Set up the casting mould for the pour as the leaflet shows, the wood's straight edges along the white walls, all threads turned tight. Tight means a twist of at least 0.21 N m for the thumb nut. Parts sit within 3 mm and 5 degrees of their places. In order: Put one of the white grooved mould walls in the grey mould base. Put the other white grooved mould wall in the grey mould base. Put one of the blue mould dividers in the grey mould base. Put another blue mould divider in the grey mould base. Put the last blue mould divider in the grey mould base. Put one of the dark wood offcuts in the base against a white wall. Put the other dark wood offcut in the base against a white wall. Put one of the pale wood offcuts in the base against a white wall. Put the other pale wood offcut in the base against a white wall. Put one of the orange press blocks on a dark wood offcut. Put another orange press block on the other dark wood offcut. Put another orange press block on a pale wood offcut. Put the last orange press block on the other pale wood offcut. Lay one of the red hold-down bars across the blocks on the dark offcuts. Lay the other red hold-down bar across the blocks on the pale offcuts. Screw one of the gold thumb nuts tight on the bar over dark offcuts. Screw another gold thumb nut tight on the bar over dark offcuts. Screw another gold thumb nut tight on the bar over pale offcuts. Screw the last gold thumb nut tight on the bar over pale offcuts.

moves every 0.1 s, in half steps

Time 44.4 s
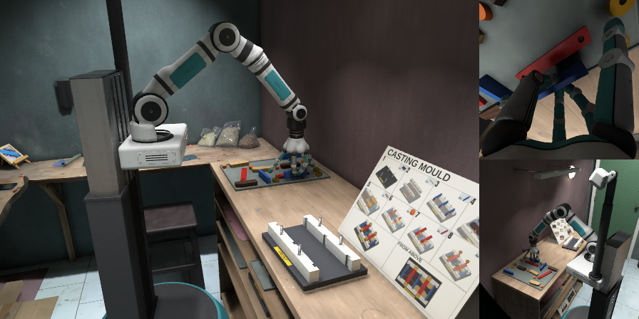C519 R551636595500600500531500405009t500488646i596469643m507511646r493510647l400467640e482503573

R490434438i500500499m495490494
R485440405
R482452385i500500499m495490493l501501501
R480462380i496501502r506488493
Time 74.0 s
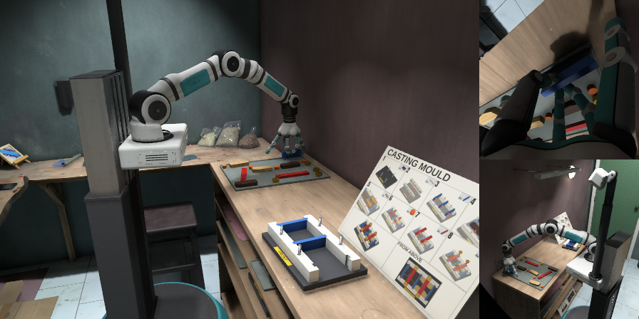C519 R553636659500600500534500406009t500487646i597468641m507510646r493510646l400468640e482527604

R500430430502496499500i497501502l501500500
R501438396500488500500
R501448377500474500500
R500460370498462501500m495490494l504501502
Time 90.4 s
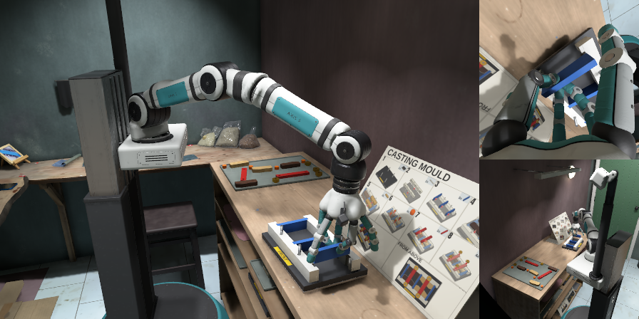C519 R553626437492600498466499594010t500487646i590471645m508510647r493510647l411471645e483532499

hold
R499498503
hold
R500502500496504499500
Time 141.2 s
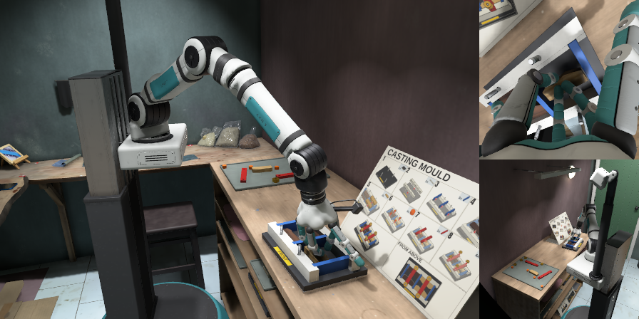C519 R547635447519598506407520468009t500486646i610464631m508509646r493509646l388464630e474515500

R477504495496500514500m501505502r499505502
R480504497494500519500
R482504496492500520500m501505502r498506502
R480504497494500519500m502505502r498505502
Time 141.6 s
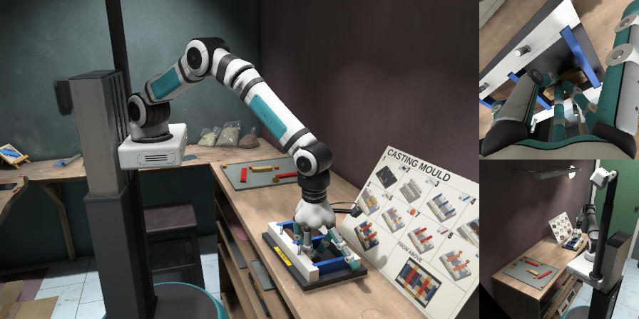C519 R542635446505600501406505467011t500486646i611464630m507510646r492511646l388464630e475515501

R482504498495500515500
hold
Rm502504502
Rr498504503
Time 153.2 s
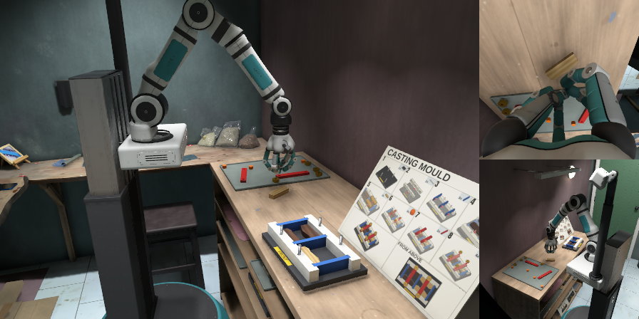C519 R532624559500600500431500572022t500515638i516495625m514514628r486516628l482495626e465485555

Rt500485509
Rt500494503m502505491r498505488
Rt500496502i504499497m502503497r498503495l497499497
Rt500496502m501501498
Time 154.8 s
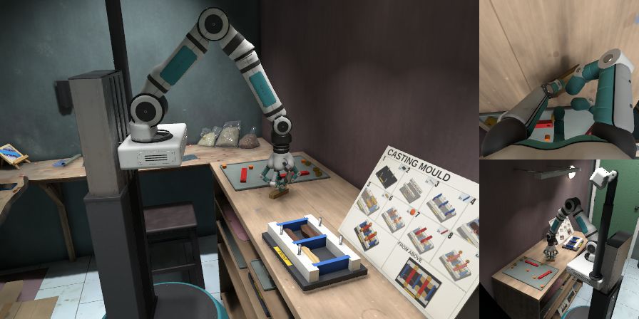C519 R532641559500600500431500572022t500503645i526492608m516522608r484522609l475492608e477493556

R497506497t500496502
R497506497
R499504496t500494503
R499504496
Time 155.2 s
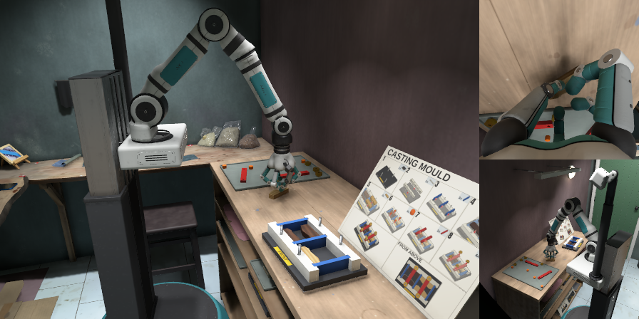C519 R532642558500600500431500572023t500504644i526492608m516522608r484522609l475492608e477494555

R500504494t500493504
R502504493
R502504493
R502504493t500492505
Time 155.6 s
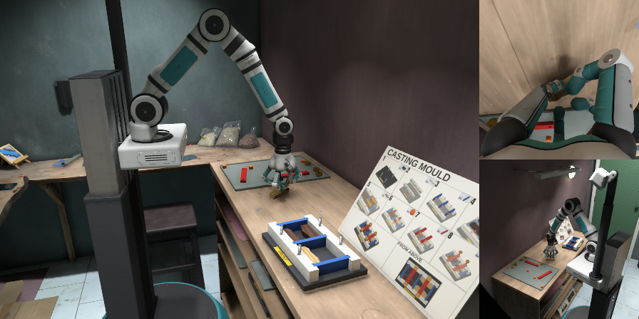C519 R534642557500600500431500573022t500502645i526492608m516522608r484522609l475492608e477494555

R502504493t500491505
R502504493
R502500493t500499501
R502500495t500504498
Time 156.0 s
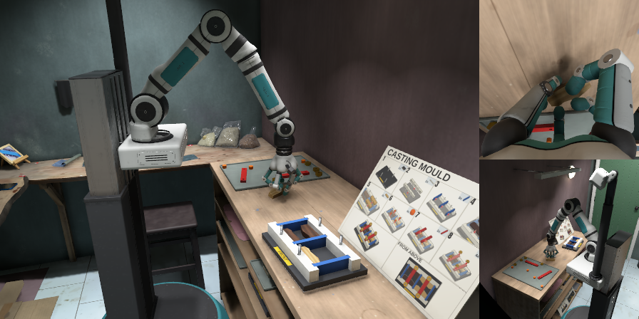C519 R534643556500600500431500572024t500495649i526492608m516522608r484522609l475492608e478495554

R506500492
R510496488t500504498
R512490485
R510488486
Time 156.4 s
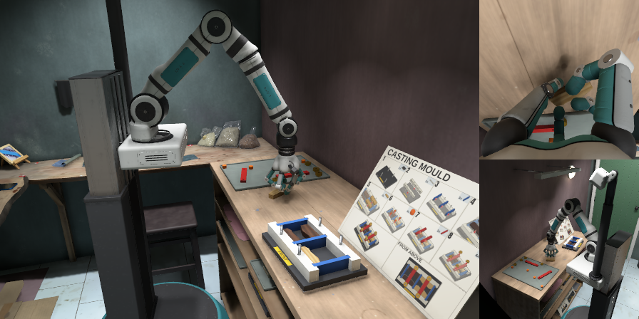C519 R537642554500600500431500572020t500500647i526492608m516522608r484522609l475492608e479495553

R507482489
R502470495
R495466504
R484470514
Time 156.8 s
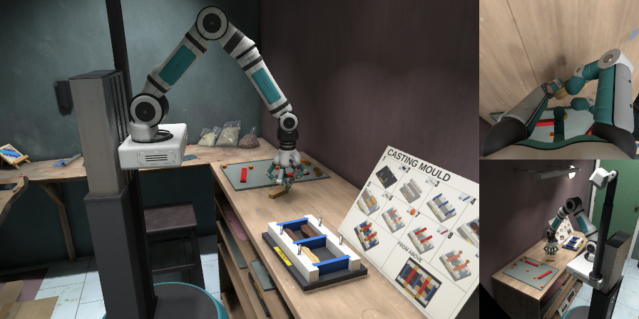C519 R537636554500600500431500572021t500500647i526492608m516522608r484522609l475492608e476492553

R480480516
R488490508
hold
hold
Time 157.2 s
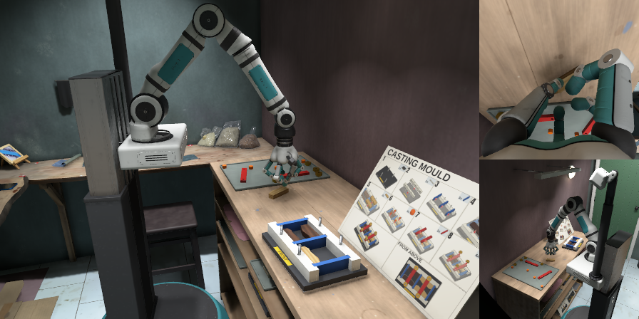C519 R535634556500600500431500572021t500500647i526492608m516522608r484522609l475492608e473490554

hold
R485512512
R473524525
R480526520
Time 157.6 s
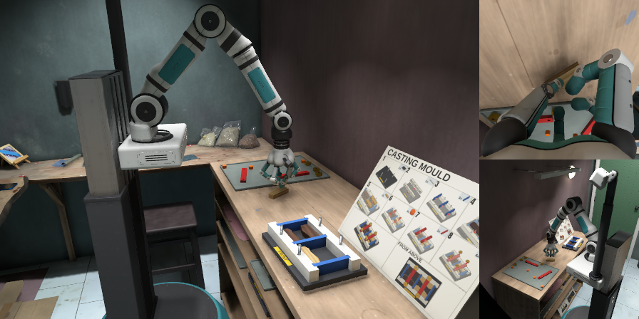C519 R532638559500600500431500572021t500500647i526492608m516522608r484522609l475492608e474491555

R492524507
R497522499
R499516496
R497510497
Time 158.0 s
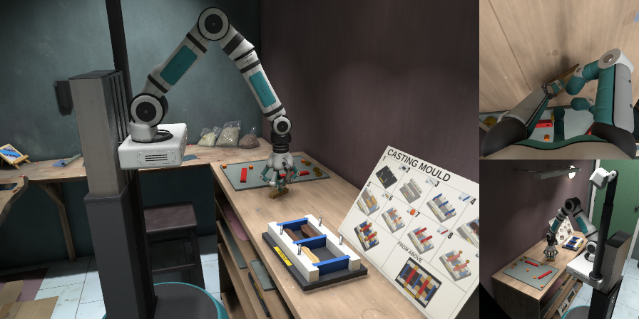C519 R532641559500600500431500572022t500503645i526492608m516522608r484522609l475492608e476493556

R496508499t500497501
R496508499t500496502
R497506497t500495502
R499506496t500495503
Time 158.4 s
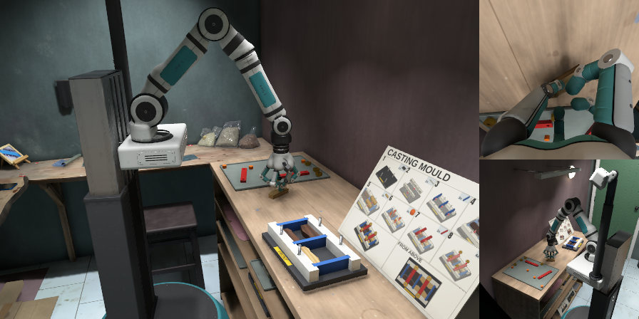C519 R532642559500600500431500572023t500503644i526492608m516522608r484522609l475492608e476493556

R499506496
R499504496
R501504496t500493504
R502504493t500492505
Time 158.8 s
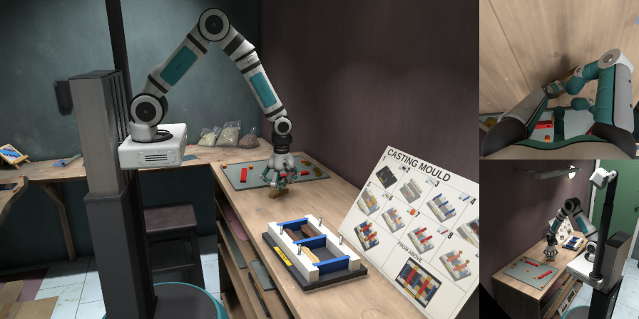C519 R532642559500600500431500572024t500505644i526492608m516522608r484522609l475492608e477494555

R502502493t500491505
R504502492t500489506
R504504492t500488507
Rt500489506
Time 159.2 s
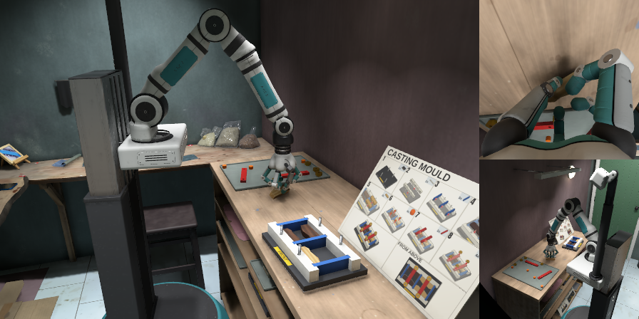C519 R533642558500600500431500572024t500495650i526492608m516522608r484522609l475492608e477494555

R499502496
Rt500502499
Rt500506497
Rt500507496
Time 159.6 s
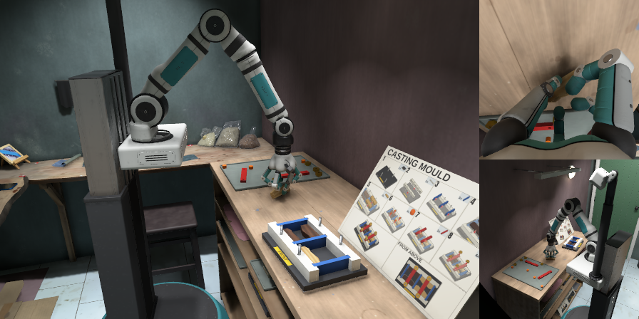C519 R533642557500600500431500572023t500497649i526492608m516522608r484522609l475492608e478494555

R499500498t500503498
R502502495t500503498
R506504492
R506506492t500501500
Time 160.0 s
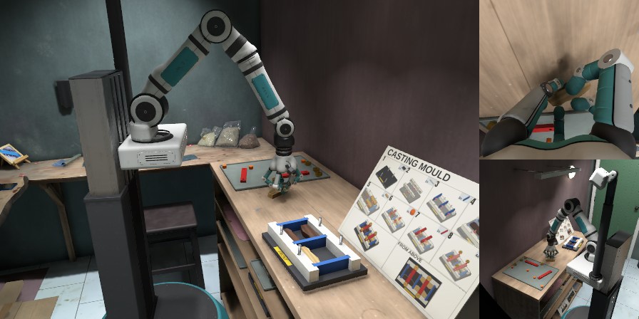C519 R534643556500600500431500572021t500500646i526492608m516522608r484522609l475492608e478495554

R504504494
R504504494
R504502492
R505502490
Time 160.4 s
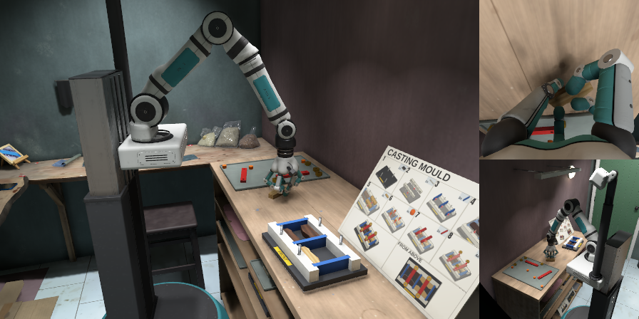C519 R536644555500600500431500572021t500500647i526492608m516522608r484522609l475492608e480496554

R507498489
R507494489
R505488490
R504478492
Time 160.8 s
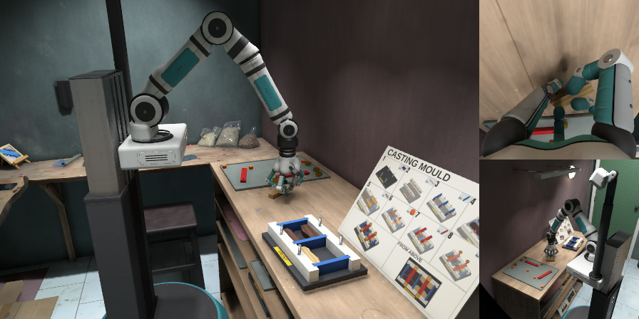C519 R537643553500600500431500572021t500500647i526492608m516522608r484522609l475492608e480496553

R501470497
R495466504
R489468510
R481476517
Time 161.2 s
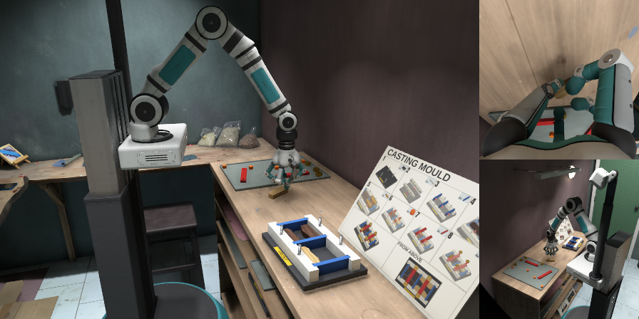C519 R536636555500600500431500572021t500500647i526492608m516522608r484522609l475492608e475492553

R480484516
R490492508
hold
hold
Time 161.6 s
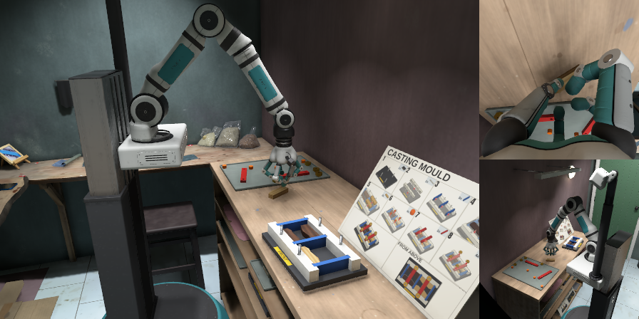C519 R534635557500600500431500572021t500500647i526492608m516522608r484522609l475492608e473490554

hold
R487508511
R476520521502498499500
R481524517
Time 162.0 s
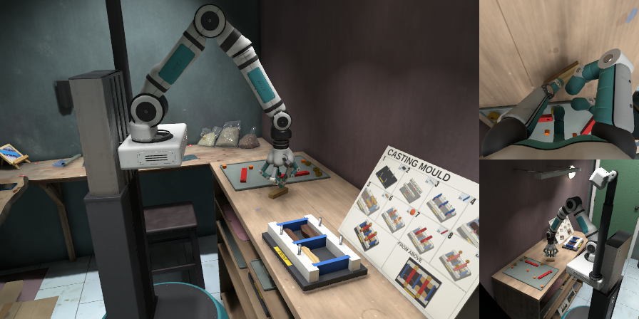C519 R531638560500600501430500572021t500500647i526492608m516522608r484522609l475492608e474491555

R493524505
R499520498
R499516496
R497510497t500499500
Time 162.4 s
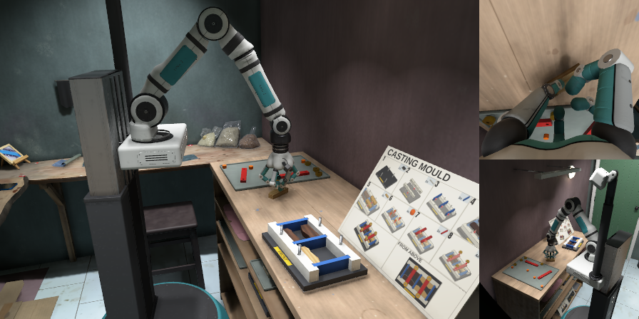C519 R532641560501600501430500572022t500502646i526492608m516522608r484522609l475492608e476493556

hold
R496508499t500496502
R497506497
R499506496t500495503
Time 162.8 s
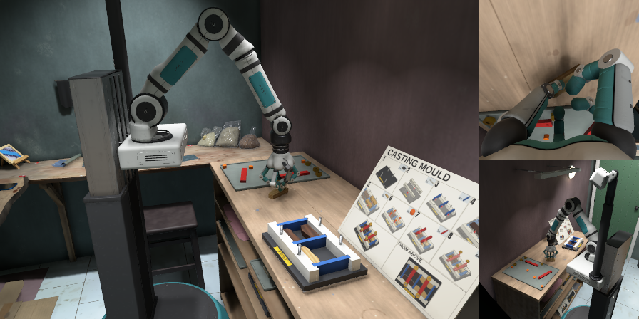C519 R532642559500600501430500572023t500503644i526492608m516522608r484522609l475492608e476493556

R500504494
R502504493t500493504
R504502492t500492505
R503502490t500490505
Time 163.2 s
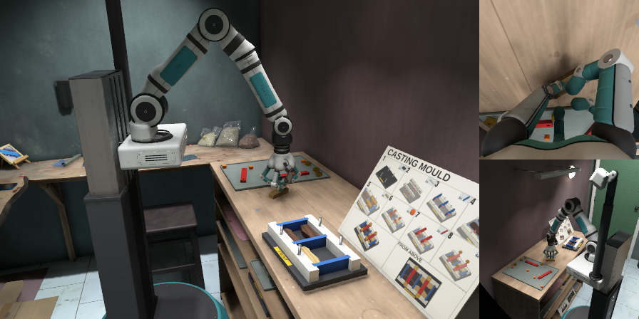C519 R532642559500600501430500572024t500505644i526492608m516522608r484522609l475492608e477494555

R503504490t500489506
R502508493
R502512495t500494503
R502508495t500500499
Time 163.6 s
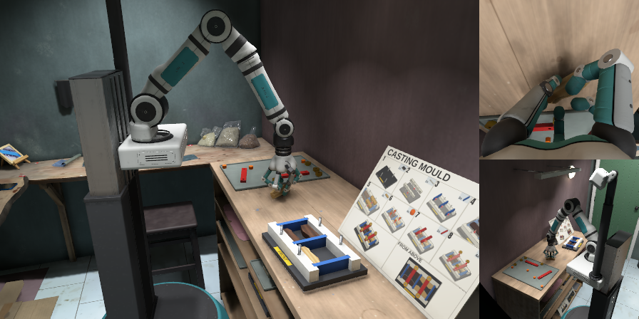C519 R534644557500600501430500572025t500494650i526492608m516522608r484522609l475492608e478495555

R500504494t500504498
R501500496t500506497
hold
hold
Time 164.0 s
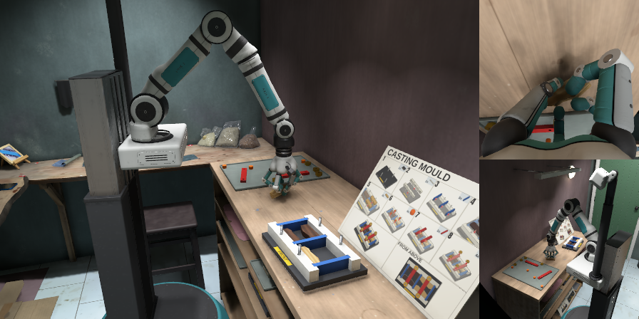C519 R534644557500600501430500572021t500499647i526492608m516522608r484522609l475492608e479495554

hold
R497502499
R499504498
R501504496
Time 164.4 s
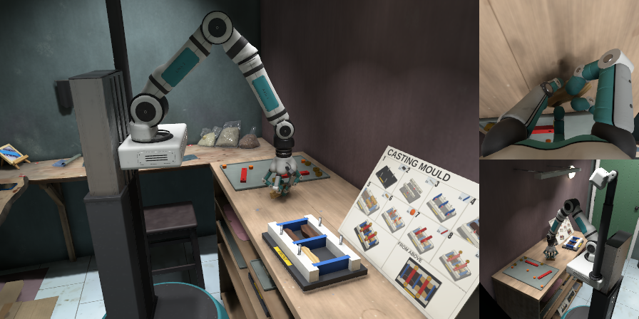C519 R534645557500600501430500572021t500500647i526492608m516522608r484522609l475492608e479496554

R501504496
hold
hold
hold
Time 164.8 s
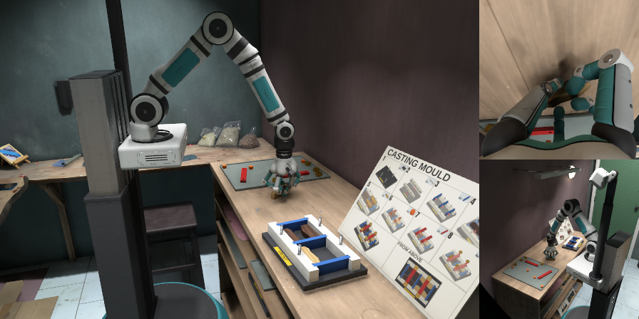C519 R534645556500600501430500572021t500500647i526492608m516522608r484522609l475492608e480496554

R501494496
R504488494
R504476494
R501464496
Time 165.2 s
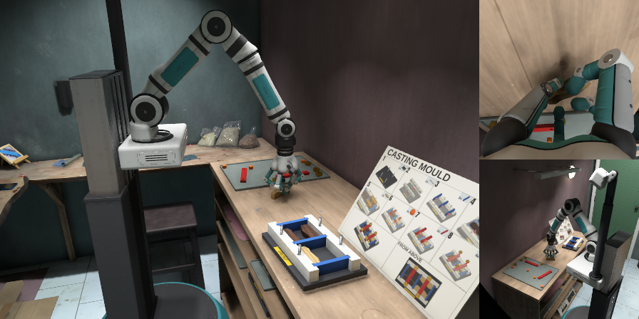C519 R535642556500600501430500572021t500500647i526492608m516522608r484522609l475492608e479495554

R494462502
R489470506
R485484512
R482496515
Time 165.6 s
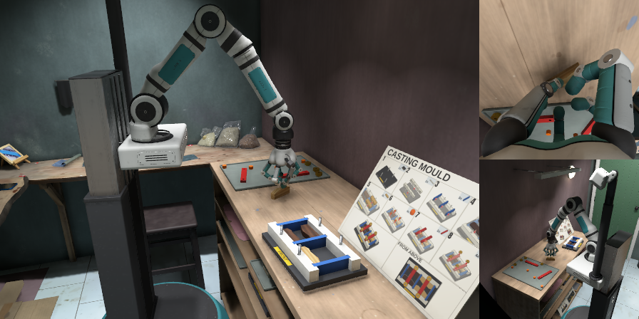C519 R533637558500600501430500572021t500500647i526492608m516522608r484522609l475492608e474491554

R489506510
R495512504
R497510499
R497506497
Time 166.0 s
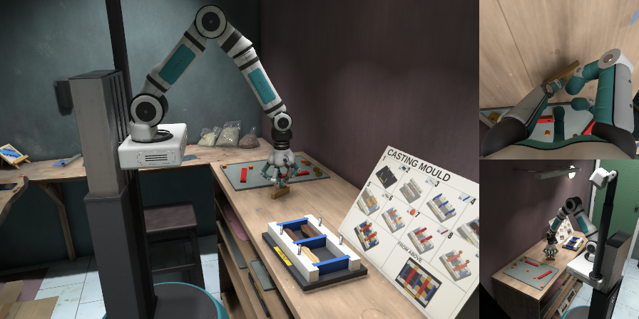C519 R533638559501600501430500572022t500502645i526492608m516522608r484522609l475492608e474491555

R500504494
R503504490t500497502
R506504487
R508502487t500494504
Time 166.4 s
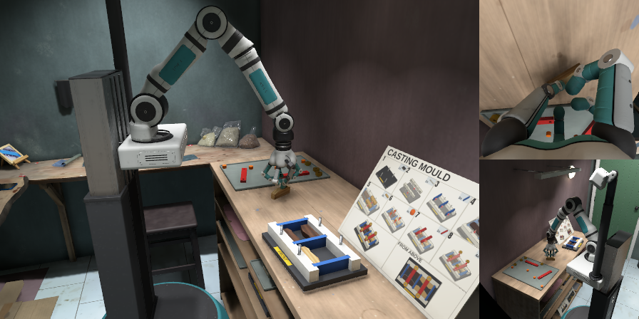C519 R534638557500600501430500572023t500504644i526492608m516522608r484522609l475492608e475492555

R510504486t500493504
R508508487t500493504
R508510487t500494503
R510508486
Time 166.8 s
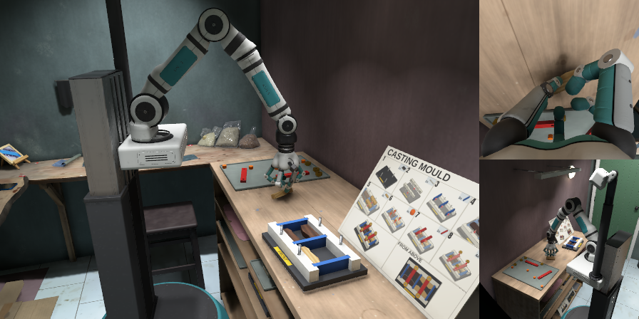C519 R536640555500600501430500572023t500496649i526492608m516522608r484522609l475492608e477494553

R509504488t500502499
R505504490t500504498
R507500489
R510494488
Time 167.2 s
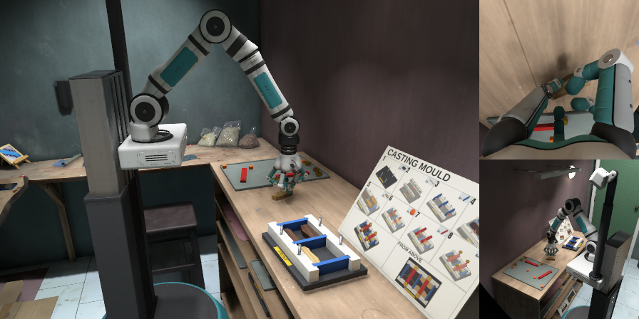C519 R538641552500600501430500572021t500500647i526492608m516522608r484522609l475492608e478495552

R509486488
R505478490
R497470499
R490466508
